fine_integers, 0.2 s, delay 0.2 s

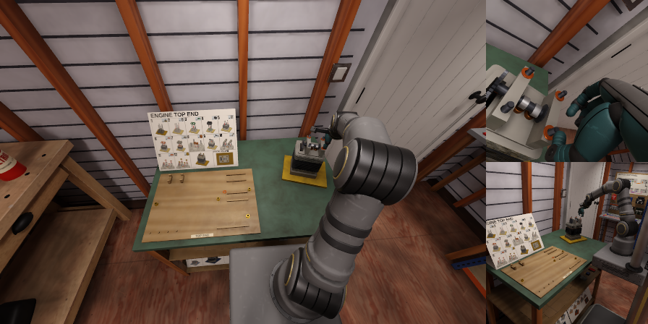R 531 -228 233, 0 -1 -100, 85 -53 1, 14, tips 14 21 90, 14 58 91, 5 36 62. Base. Camera 17 153 746, 65 -4 -76, -6 -100 0
53078,-22804,23333,27425,15187,-6,1362,1435,2083,9016,1436,5762,9125,538,3649,6202,0,0,0

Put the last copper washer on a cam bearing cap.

53043,-22878,25118,27427,15186,-8,1383,1430,2085,9008,1427,5721,9118,539,3650,6215,-8,17,1
